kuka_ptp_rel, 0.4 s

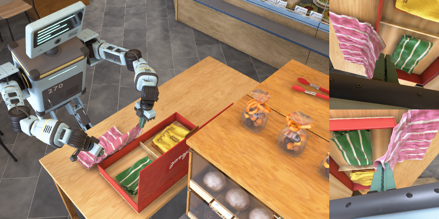R joints 121 19 -101 48 -53 80 104, 645 -116 221, -8 46 -88, -98 -20 -2, 2. L joints 120 18 -95 48 112 -89 -60, 642 141 219, -9 -26 -96, 100 -2 -9, 2. Torso joints 435. Base. Camera 1583 -533 1433, -54 48 -69, 68 73 -2

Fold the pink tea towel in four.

R: PTP_REL {A1 0.64, A2 8.22, A3 -1.58, A4 17.40, A5 -3.55, A6 -9.18, A7 6.51}
R: GRIP(0.0)
L: PTP_REL {A1 2.37, A2 8.69, A3 -2.06, A4 20.98, A5 -1.45, A6 7.69, A7 11.32}
L: GRIP(0.4)
SET_torso({t1 0.8})
